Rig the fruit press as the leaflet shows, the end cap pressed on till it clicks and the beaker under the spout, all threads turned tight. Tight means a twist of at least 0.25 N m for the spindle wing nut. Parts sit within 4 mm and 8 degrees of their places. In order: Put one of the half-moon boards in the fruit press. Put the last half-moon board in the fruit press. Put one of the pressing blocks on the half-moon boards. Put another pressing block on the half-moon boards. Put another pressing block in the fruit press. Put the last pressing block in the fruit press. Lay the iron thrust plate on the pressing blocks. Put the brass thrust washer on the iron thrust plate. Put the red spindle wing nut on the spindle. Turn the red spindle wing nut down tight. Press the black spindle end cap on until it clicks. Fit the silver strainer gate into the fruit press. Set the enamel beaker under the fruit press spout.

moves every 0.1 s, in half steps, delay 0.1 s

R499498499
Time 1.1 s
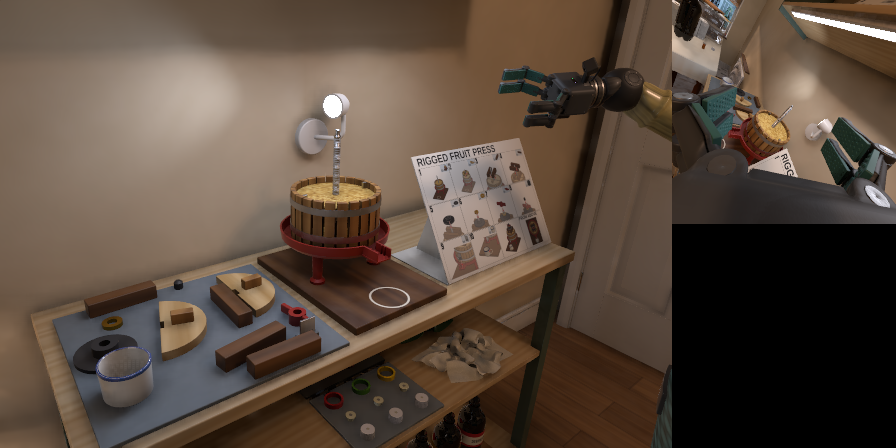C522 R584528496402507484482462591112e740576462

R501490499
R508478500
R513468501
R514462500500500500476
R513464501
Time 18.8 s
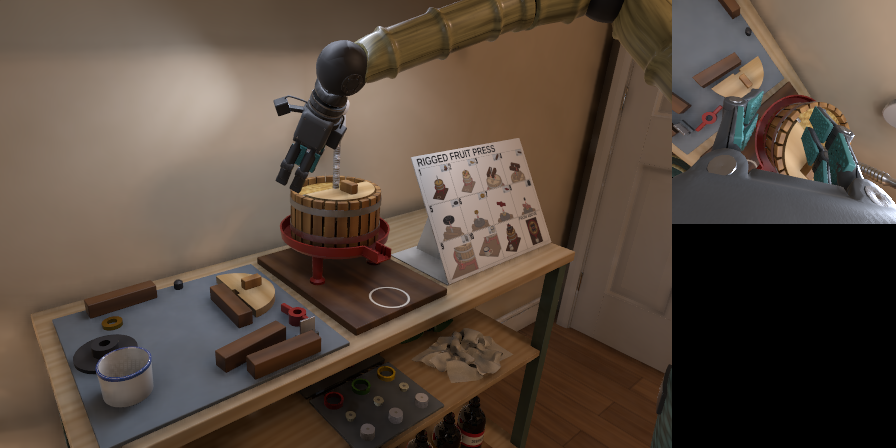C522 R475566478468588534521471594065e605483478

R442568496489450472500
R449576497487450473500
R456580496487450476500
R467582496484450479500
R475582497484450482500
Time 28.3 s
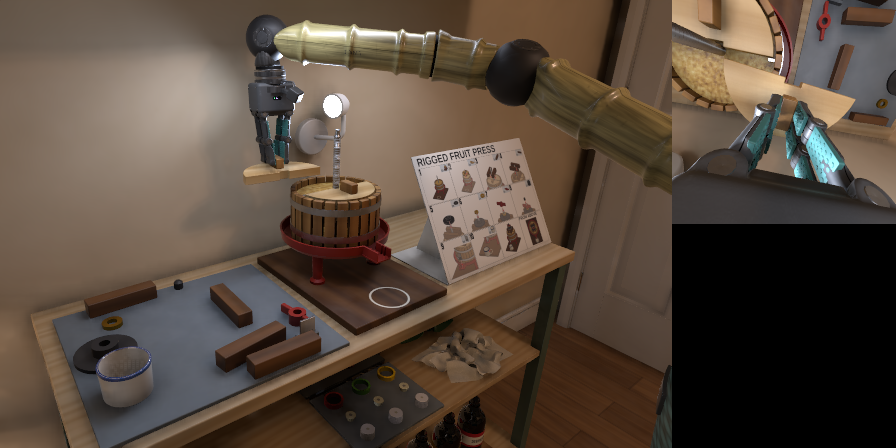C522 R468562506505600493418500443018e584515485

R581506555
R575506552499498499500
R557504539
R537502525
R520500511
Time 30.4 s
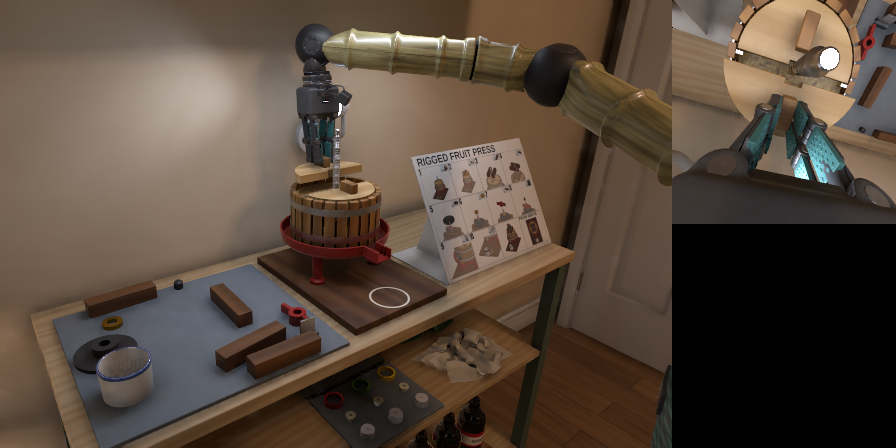C522 R489566519505600494421500438018e603517494

R506520491
R501520496
R500520497
R501518499
R500514500
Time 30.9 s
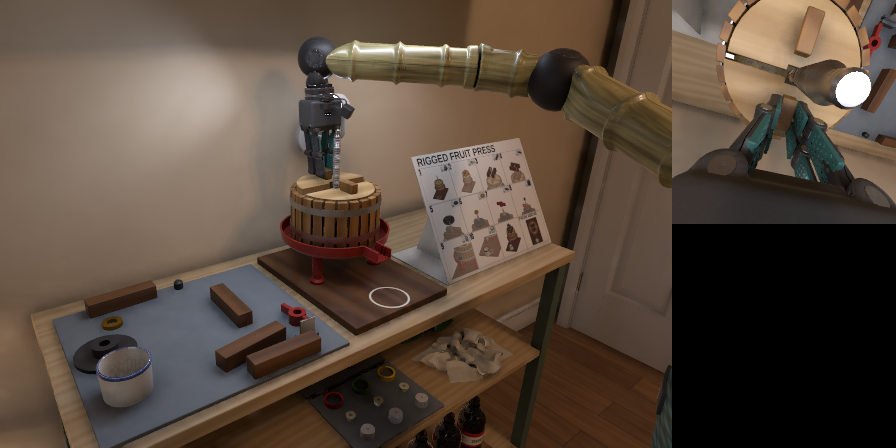C522 R489572518505600493421500438018e604519495

R500508500
hold
hold
hold
R500498497500500500530
hold
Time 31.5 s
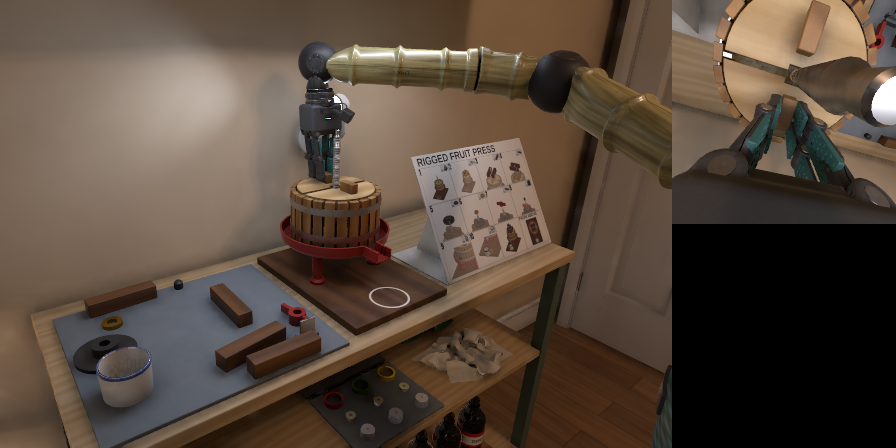C522 R489573518505600493421500438019e604519496

hold
hold
hold
hold
R486482509
R472464514500502500500
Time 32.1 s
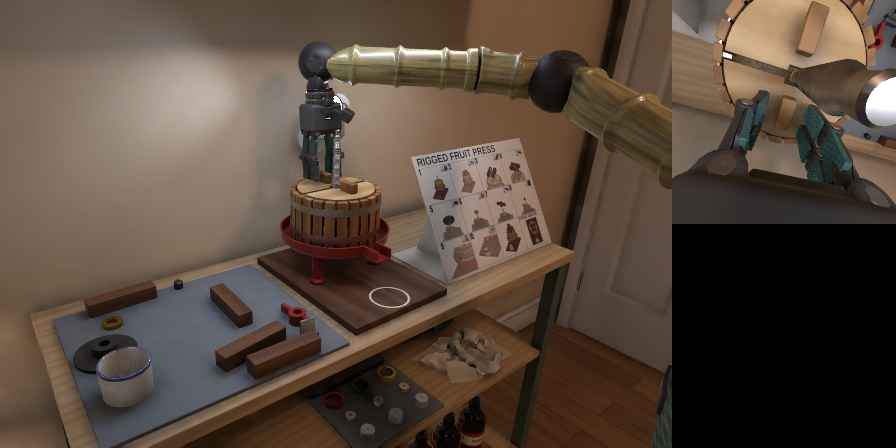C522 R489573518505600493421500438048e603519495

R455454497504512501500
R445452476508524503504
R452464461513538507500
R463484452514550508505
R472496449514556511500
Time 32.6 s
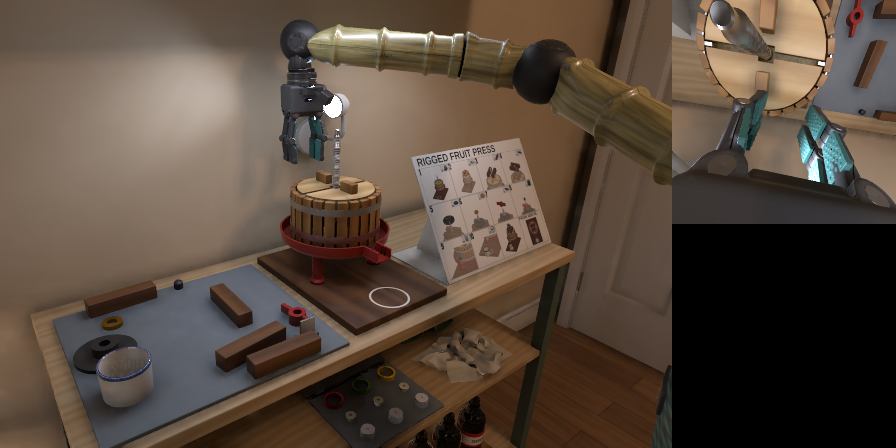C522 R477562513501600499409500458054e595513490

R473500451513556516504
R476502448511556517500
R479504448510556516503
R479506448509556517500
R480510446507558521504
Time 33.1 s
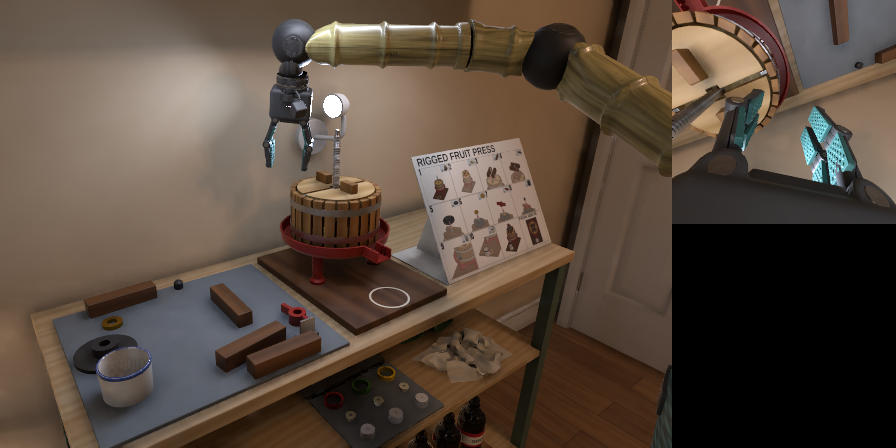C522 R470563500491599513401489510062e596506487

R481512448506556523500
R483514449506554523503
R483516449504554524500
R483514446503554525504
R484518448502554527500
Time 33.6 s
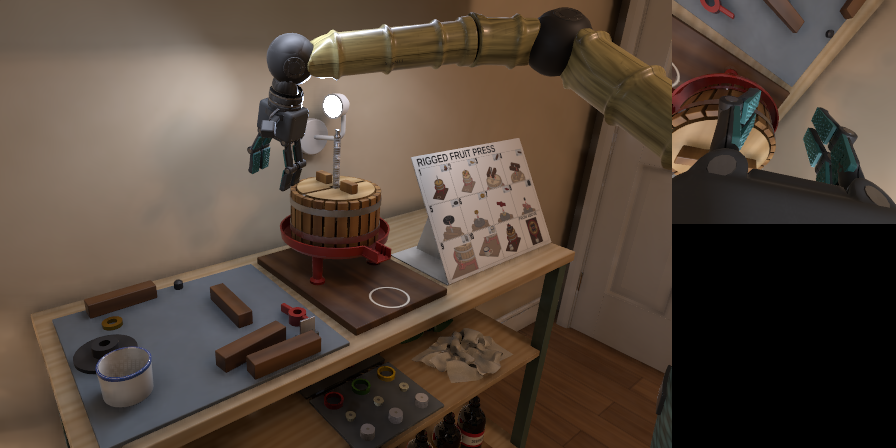C522 R465567485480594527424468557071e595500484

R483518449500552528504
R486520452499550530500
R487524451499552533500
R487526451497550534500
R486526452497548534504
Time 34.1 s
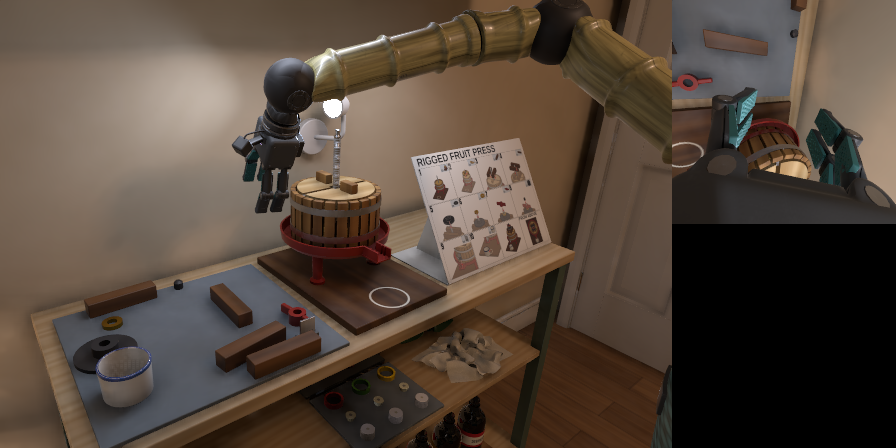C522 R461573472471587539472453584076e591495480

R487526451496548535500
R489528452494546537500
R489532455493546538500
R490534459492546540500
R490538459492544540500
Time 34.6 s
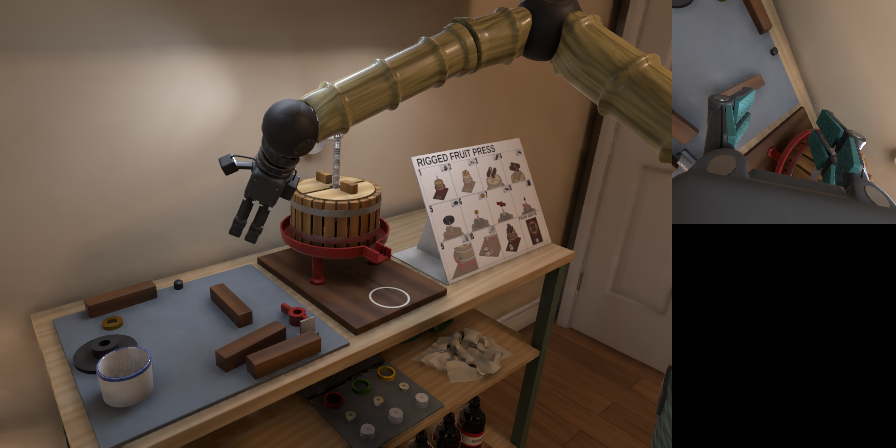C522 R458582459462578550528458586080e582496475

R491540460492542542500
R491544466490540544500
R493546467490538544500
R493548473492534540500
R494552477492528534500
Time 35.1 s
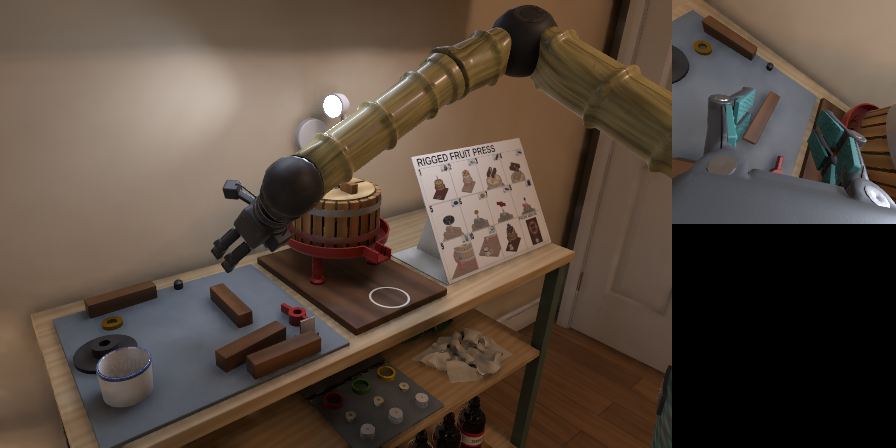C522 R456593449455566560571485569080e572505473

R497552486493518524500
R499548493496510513500
R500528497500504506500
R500508497
R500500497500500500500
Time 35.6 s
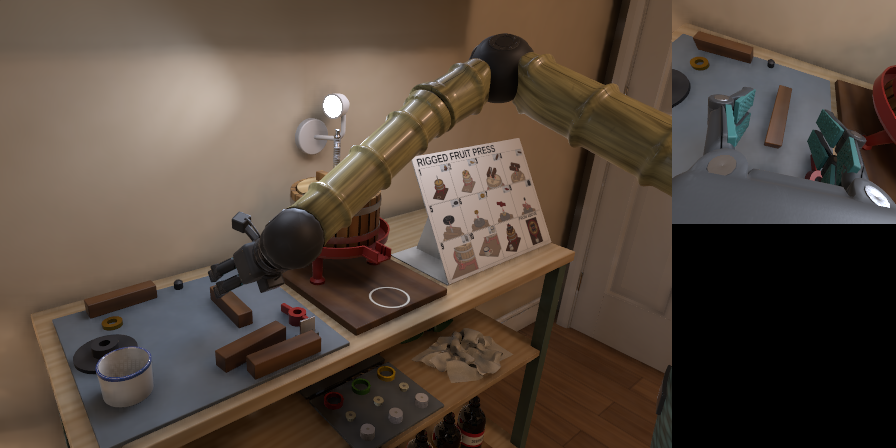C522 R455604447453561563580500560080e568513474

hold
R500500500
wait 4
R500500500
hold
hold
R499514504500500500478
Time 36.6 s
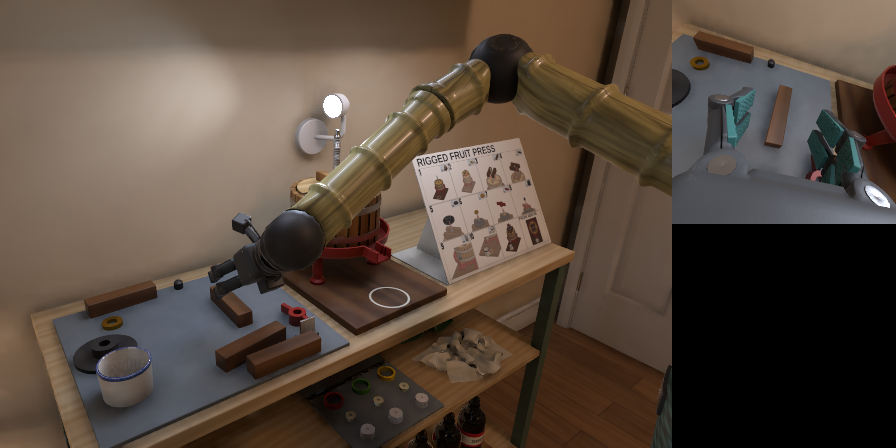C522 R455604447453561563580500560080e568513474

R497530508500498500466
R496542510
R494542511
R494538509
R494530506
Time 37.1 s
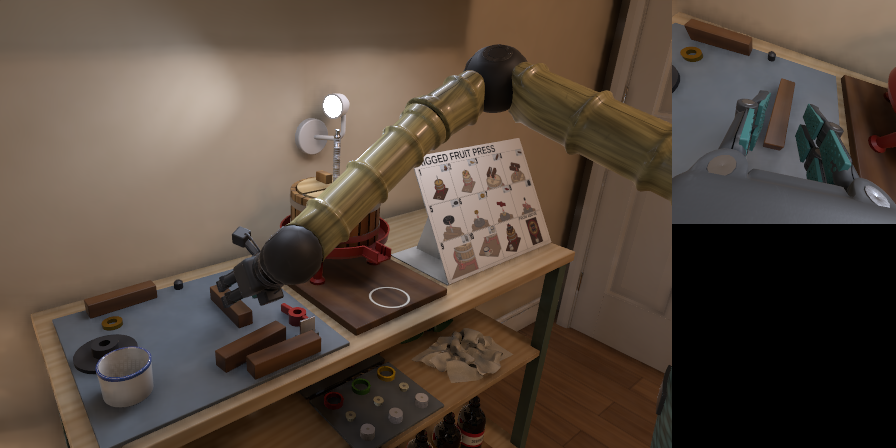C522 R454614449452561563580500560046e566519475

R497516503
R499506501
R500500500
hold
R501500499500500500473
